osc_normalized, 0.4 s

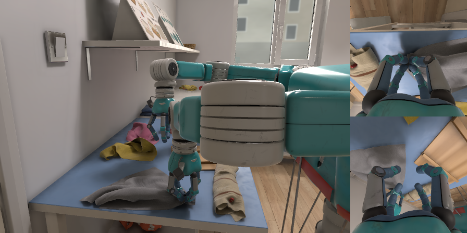R 528 -85 116, -5 14 -99, -100 -1 5, 45, tips 0 -30 123, 29 0 123, 0 29 122, -29 0 122. L 451 97 22, -1 0 -100, 74 67 -1, 6, tips 0 9 119, 9 0 119, 0 -10 120, -8 0 119. Base. Camera 405 646 371, 12 -96 -24, -99 -13 0

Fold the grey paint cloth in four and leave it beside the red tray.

[0.072, 0.052, -0.031, -0.186, -0.081, 0.172, 0.26, 0.000, -0.014, 0.010, 0.031, 0.000, 0.010, 0.000, 0.041, 0.012, -0.041, 0.000, 0.012, 0.000, 0.000, 0.000, 0.000, 0.000, 0.000, 1.00, 0.000, 0.000, 0.000, 0.000, 0.000, 0.000, 0.000, 0.000, 0.000, 0.000, 0.000, 0.000, 0.000, 0.000, 0.000]
